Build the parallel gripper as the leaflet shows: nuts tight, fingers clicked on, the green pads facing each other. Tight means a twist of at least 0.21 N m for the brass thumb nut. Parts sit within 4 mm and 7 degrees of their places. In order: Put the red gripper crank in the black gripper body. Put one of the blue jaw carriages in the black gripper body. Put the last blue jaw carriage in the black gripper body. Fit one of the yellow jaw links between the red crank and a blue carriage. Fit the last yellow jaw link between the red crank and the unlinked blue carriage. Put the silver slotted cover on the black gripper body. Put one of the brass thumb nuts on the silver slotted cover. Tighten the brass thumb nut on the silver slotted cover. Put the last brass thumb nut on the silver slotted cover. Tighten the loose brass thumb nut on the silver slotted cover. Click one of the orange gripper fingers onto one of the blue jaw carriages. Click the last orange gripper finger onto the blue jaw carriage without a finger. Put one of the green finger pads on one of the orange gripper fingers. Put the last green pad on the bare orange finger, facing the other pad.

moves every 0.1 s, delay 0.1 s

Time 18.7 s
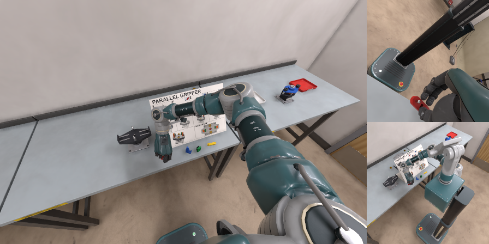C549 R477656328483598495529500404000t516540622i523557624m506553624r490542556l478542551e540569330

R497462461499470499500t500503499m500498499
R498472471499477499500t499494503i501501502m500499502r500498510l501497508
R499486485t499495503i501501502
Rt499497503i501499502m500499502
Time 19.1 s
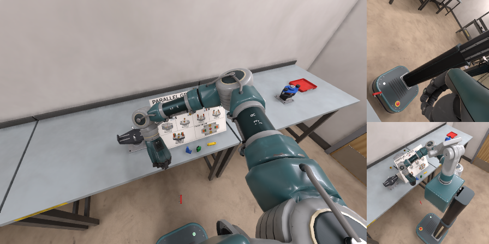C549 R476641313487598489565500424000t516542622i523555624m506551624r490542559l478541553e536560331

Rt500502501i500496500l500500502
R500500499500500500500t500504500i500495499
Rt500501499i500498499m500499499
Rt500506498i499497499m500496498r500500499l500500499
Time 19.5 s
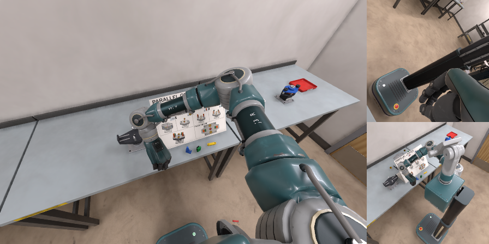C549 R476640312487598488567500425000t515540624i524552625m506551626r490540566l479539559e535560331

Rt501511496i498495498m499494497r500500497l501500497
Rt501514495i498494498m499494497
Rr500500497l501501497
Rr500500497l501500497
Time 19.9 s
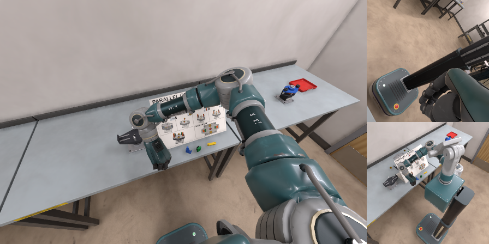C549 R476640313487598488567500426000t515543623i523551625m506549625r490540563l479539557e535560331

Rr500500497l500500498
Rr500500497l500500498
Rr500501497l500501498
Rl500501498
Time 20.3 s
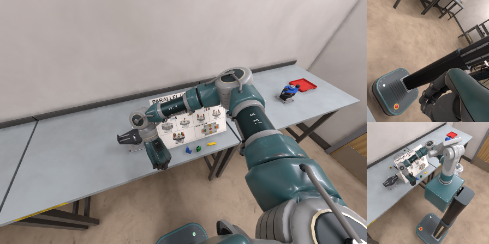C549 R476640313487598488567500426000t515543623i523551625m506549625r490540560l479539554e535560331

Rr500501498
Rl500501499
Rr499501498l500501499 B501496497
Rl500501499 B503490493
Rr500501499 B505482487
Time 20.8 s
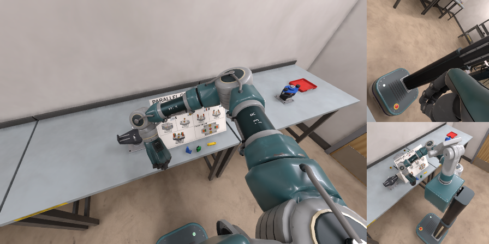C549 R476640313487598488567500426000t515543623i523551625m506549625r490541557l479541552e536560331

Rr500501499 B507476483
B509469478
B510464474
Rr500501500 B511458470
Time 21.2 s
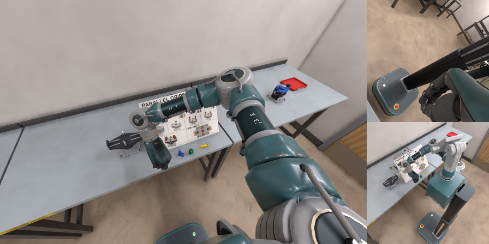C549 R477640313487598488567500426000t515543623i523551625m506549625r490542556l478542551e536560331

B512454467
R500499498 B514450465
B514447462
B515444460
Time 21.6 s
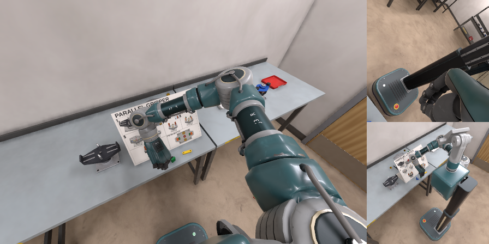C549 R477640313487598488567500426000t515543623i523551625m506549625r490543556l478542551e539560332

B515441458
B516440458
B515440457
B515441458
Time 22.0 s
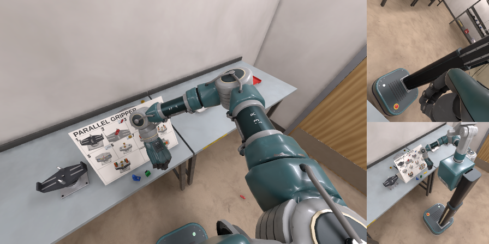C549 R477640312487598488567500426000t515543623i523551625m506549625r490543556l478542551e536560331

B515442458
B515444460
B514447462
B513450465
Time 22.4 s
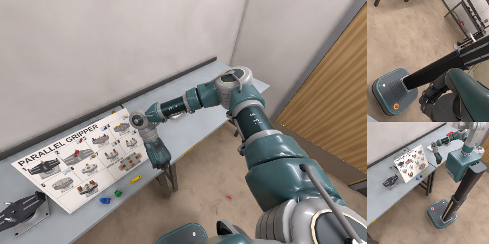C549 R476640312487598488567500426000t515543623i523551625m506549625r490543556l478542551e539560332

B512454467
B511459471
B510465475
B509471479
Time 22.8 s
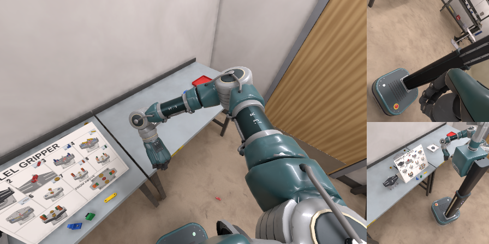C549 R476640312487598488567500426000t515543623i523551625m506549625r490543556l478542551e537560332

B507477483
B505483488
B503490493
hold
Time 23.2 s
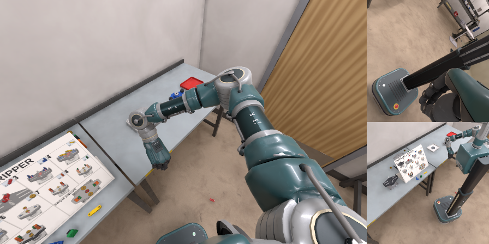C549 R476640312487598488567500425000t515543623i523551625m506549625r490543556l478542551e534560331

hold
hold
hold
hold
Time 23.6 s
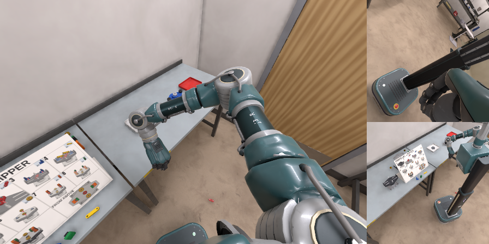C549 R476640312487598488567500426000t515543623i523551625m506549625r490543556l478542551e535560331

hold
hold
hold
R511507500501504499500t501511496
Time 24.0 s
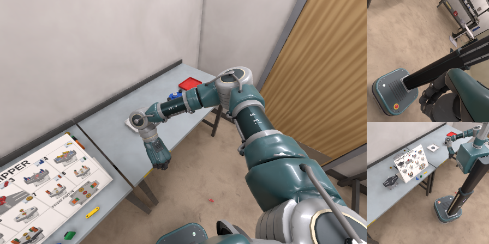C549 R476640312487598488567500426000t515543623i523551625m506549625r490543556l478542551e535560331

R523516502501508499500t501507497i499498499m500498498r500499501l500500501
R538525504501512499500t500495500i501508501m501509500r500499502l501499503
R545530504502515498500t500483501i501516501m501518501r500497506l501498507
R549534505502517497500t500481502m500515501r500498505l500499505
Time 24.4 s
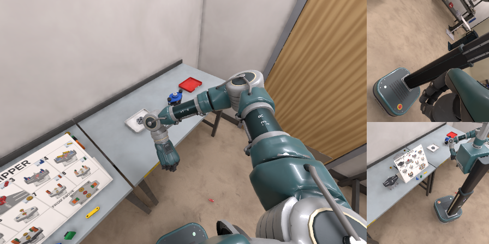C549 R488648314487599491557500418000t515541623i523555625m506554624r490542558l479541553e544562330

R550535505501517497500t500486501i500512500m500512501r500499504l500499502
R550535506501517498500m500506500r500500502l500500502
R550535505502517497500r500500502
R550535505502517497500r500500502e534510485
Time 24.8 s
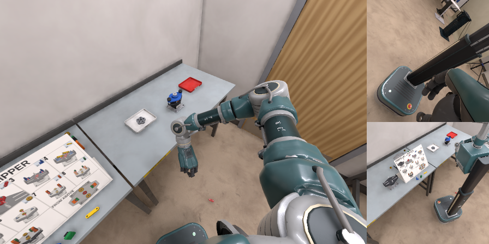C549 R508662316489599496535500407031t515524624i524570626m506570625r490540563l478539558e562567326

R550535505501517497500r500500502l500500501e530509485
R550534507501517497500r500500502
R551535506501517497500
R551535506501517497500
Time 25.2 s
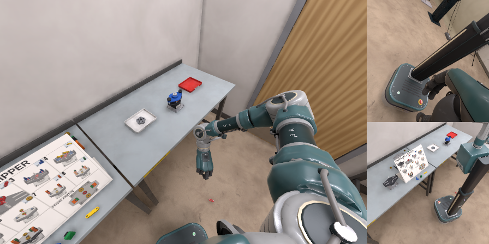C549 R526675318493600499515500401032t515523624i524570626m506570625r490540565l478540559e574571319

R550535506500517497500
R546532506500515497500
R542529505500514497500
R536525504500512498500
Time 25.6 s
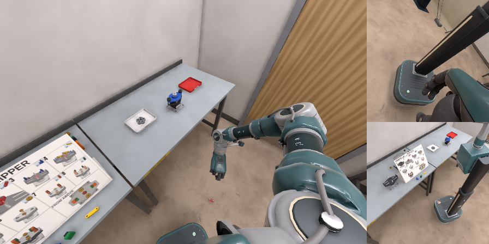C549 R549690321497600500489500401032t515523624i524570626m506570625r490540566l478540559e582577313

R531522503500511498500
R525517502501508498500
R518512501501506499500
R510506500
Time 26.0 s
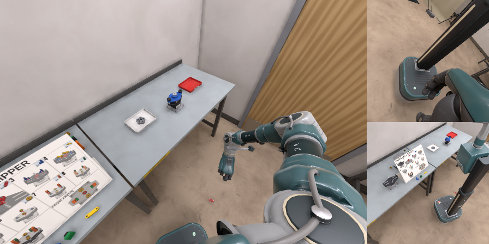C549 R561698322500600500476500403032t515523624i524570626m506570625r490540566l478540559e583583310

R503502499500502500500
hold
hold
hold
R500501499
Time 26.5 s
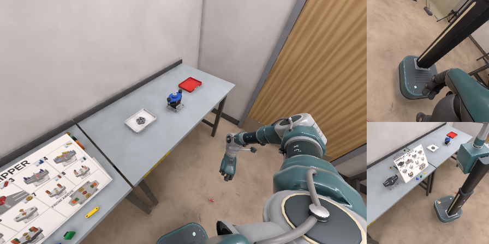C549 R563700322500600500473500404032t515523624i524570626m506570625r490540566l478540559e584584309

R500504499e497504502
R499507499e497508502
R498511500e499512501
R499514499e500517500
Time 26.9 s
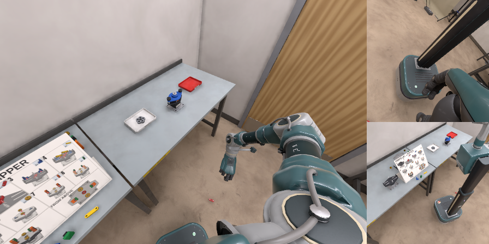C549 R563701323500600500473500404032t515523624i524570626m506570625r490540566l478540559e583584309

R500518498e500520500
R500520499e499522500
R500524499e498525500
R499526499e497528500
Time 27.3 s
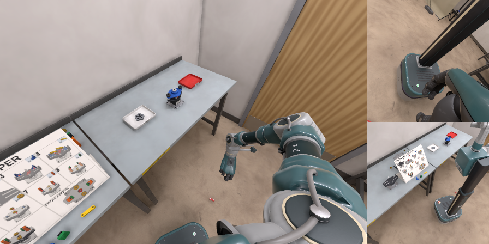C549 R563701323500600500473500404032t515523624i524570626m506570625r490540566l478540559e583583309

R500526498e497527500
R500523499e498524500
R500520499e500522500
R499521499e499524500
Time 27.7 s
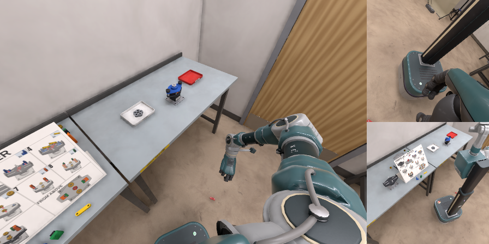C549 R563702323500600500473500404032t515523624i524570626m506570625r490540566l478540559e582585309

R500520499e500523500
R500521499e499523500
R500519499e500522500
R499519499e500522500
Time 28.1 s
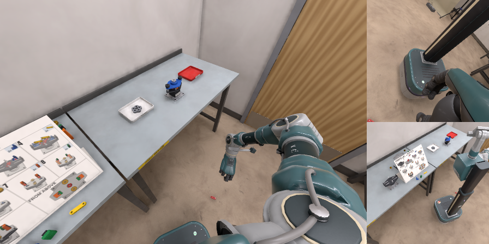C549 R564702323500600500473500404032t515523624i524570626m506570625r490540566l478540559e582584310

R499520499e500523500
R500523499e498525500
R500520499e499522500
R500519499e499521500
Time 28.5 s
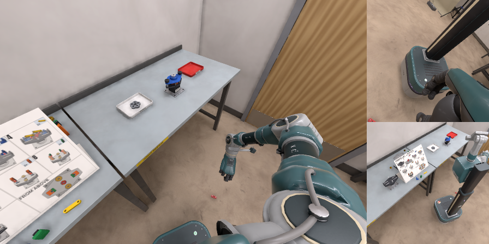C549 R564702323500600500473500404032t515523624i524570626m506570625r490540566l478540559e582584310

R499519499e499521500
R499519499e500521500
R499520499e500523500
R500521499e500523500
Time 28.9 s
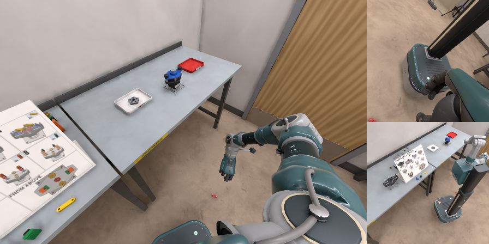C549 R563702323500600500473500404032t515523624i524570626m506570625r490540566l478540559e582584310

R500523499e498525500
R500520500e499522500
R500519500e500521500
R500520499e500523500
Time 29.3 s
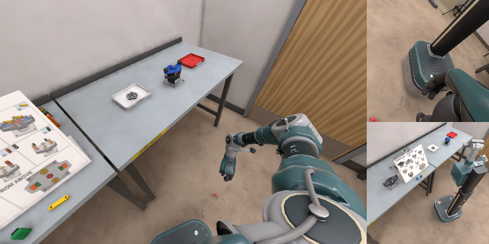C549 R563702323500600500473500404032t515523624i524570626m506570625r490540566l478540559e582584310

R499522499e499524500
R499522499e499524500
R500521499e500523500
R500521499e500524500
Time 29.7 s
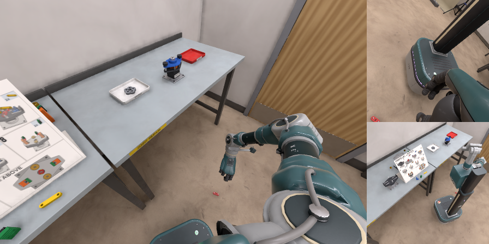C549 R563702323500600500473500404032t515523624i524570626m506570625r490540566l478540559e582584310

R500522500e499524500
R499522499e499525500
R500522499e499524500
R500521499e500523500
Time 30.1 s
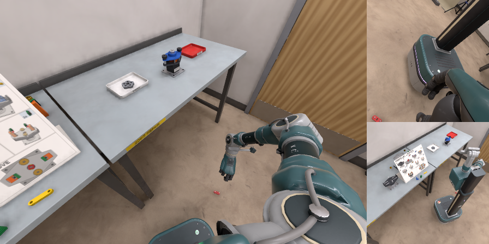C549 R563702323500600500473500404032t515523624i524570626m506570625r490540566l478540559e582585310

R500522500e499524500
R499522499e499524500
R500522499e499524500
R500521499e499524500
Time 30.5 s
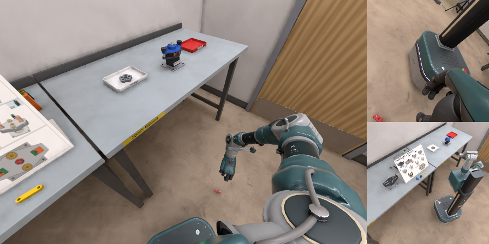C549 R563702323500600500473500404032t515523624i524570626m506570625r490540566l478540559e582584310

R500520500e499522500
R499519499e500521500
R499520499e500522500
R500519499e501522500
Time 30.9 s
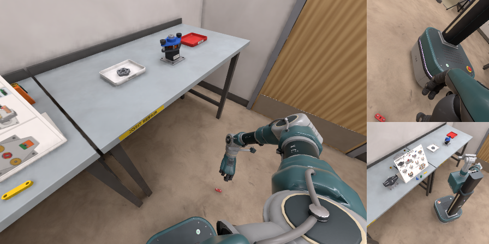C549 R563702323500600500473500404032t515523624i524570626m506570625r490540566l478540559e582585310

R500517500e502520500
R500513500e502517500
R500510499e501513500
R500507499e499509500
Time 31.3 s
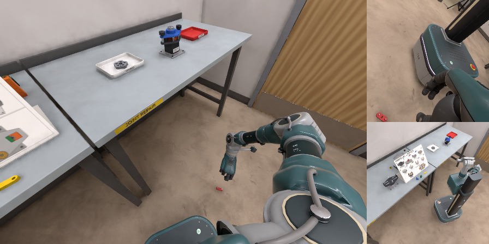C549 R564700323500600500473500404032t515523624i524570626m506570625r490540566l478540559e583583310

Re499506500
hold
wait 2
R499501499
R499503499e498505500
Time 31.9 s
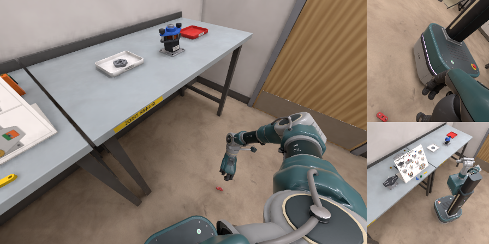C549 R564700323500600500473500404032t515523624i524570626m506570625r490540566l478540559e584583310

R500507500e499509500
R500512500e499514500
R500517499e499519500
R499522499e497523500
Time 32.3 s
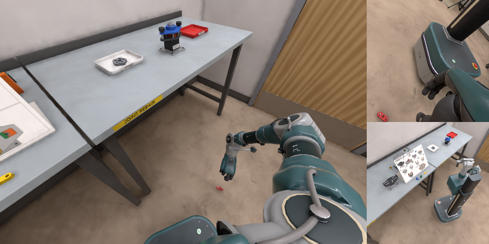C549 R564700323500600500473500404032t515523624i524570626m506570625r490540566l478540559e583584310

R500525499e496526501
R500524500e497525501
R500521500e500523500
R499521500e500523500
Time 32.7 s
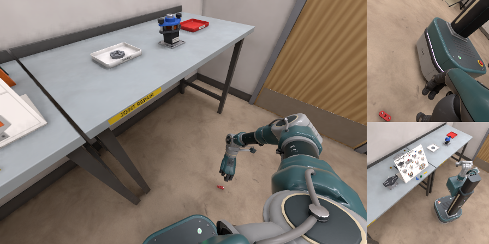C549 R564702323500600500473500404032t515523624i524570626m506570625r490540566l478540559e582586310

R500521500e500524500
R500522500e500524500
R500524500e499526500
R500524499e499526500
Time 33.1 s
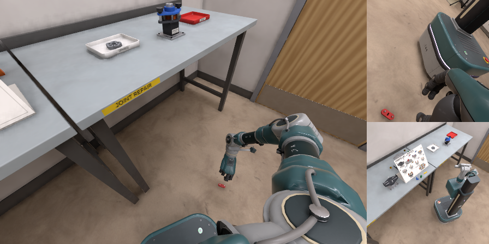C549 R564702323500600500473500404032t515523624i524570626m506570625r490540566l478540559e583585310

R500522499e500524500
R500521499e500523500
R500522500e499524500
R500522500e499524500
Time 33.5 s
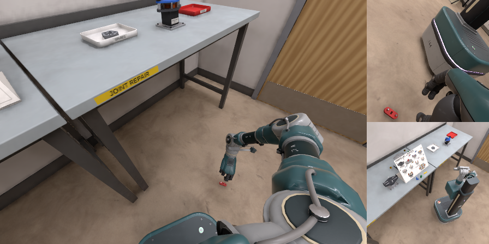C549 R564702323500600500473500404032t515523624i524570626m506570625r490540566l478540559e583585310

R499522500e499524500
R500522499e500524500
R500522499e500524500
R500523500e500525500
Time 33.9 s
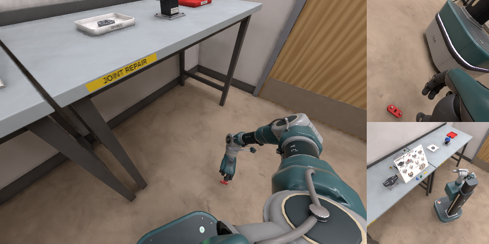C549 R564702323500600500473500404032t515523624i524570626m506570625r490540566l478540559e582586310

R500523500e499525500
R500523500e499525500
R500522500e500524500
R499523500e499525500
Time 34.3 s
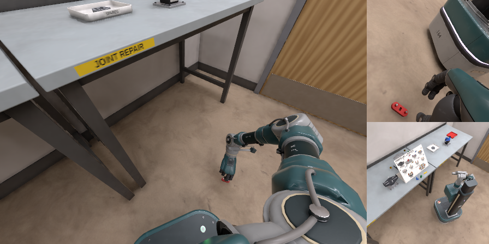C549 R564702323500600500473500404032t515523624i524570626m506570625r490540566l478540559e583585310

R500522499e499525500
R500520499e500522500
R500515500e503518500
R500510500e503513500
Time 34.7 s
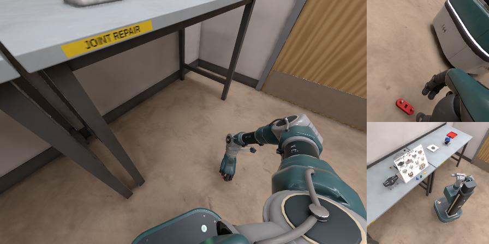C549 R564702323500600500473500404032t515523624i524570626m506570625r490540566l478540559e583585310

R500505500e501507500
Re499503499
hold
hold
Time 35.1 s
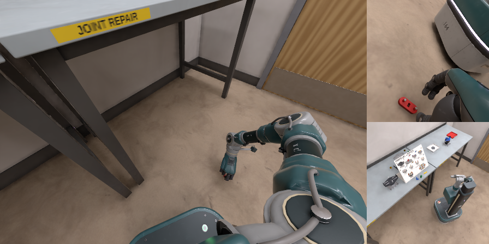C549 R564700323500600500473500404032t515523624i524570626m506570625r490540566l478540559e584583310

hold
R504508499500503499500
R509516498500506499500
R509520497500506500500
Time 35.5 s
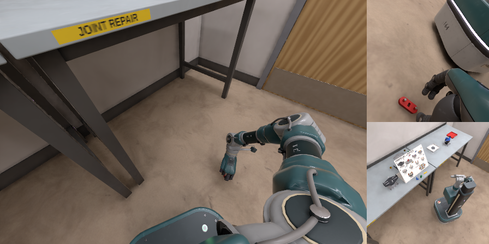C549 R564701323500600500472500404032t515523624i524570626m506570625r490540566l478540559e583584310

R507519498500505500500
R503517499
R501513499501501500500
R499507500
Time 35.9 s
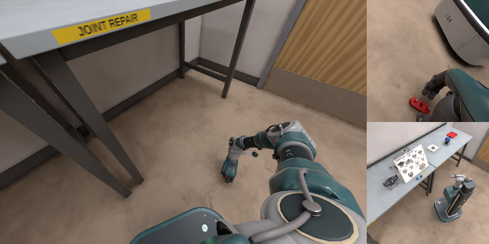C549 R567708322500600499465500406032t515523624i524570626m506570625r490540566l478540559e580591308

R500502500
hold
hold
hold
hold
